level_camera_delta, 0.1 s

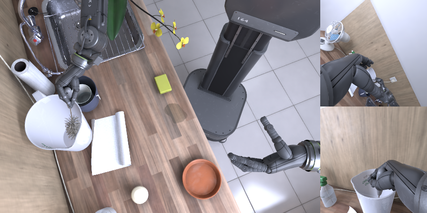R -266 739 249, 8 65 -76, -92 -26 -31, 0, tips 14 42 102, 20 44 106, 4 37 103, -9 36 47, -18 35 43. L 187 527 98, -77 -13 63, 64 -27 72, 81, tips 13 10 103, 18 -89 104, 3 -89 105, -11 -90 102, -24 -88 86. Camera 1938, 0 95 31, 100 0 0

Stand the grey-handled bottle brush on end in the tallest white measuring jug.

R501518500500501500500t505514492i496486493m500496497r500500500l500500500 L500500500500500500500
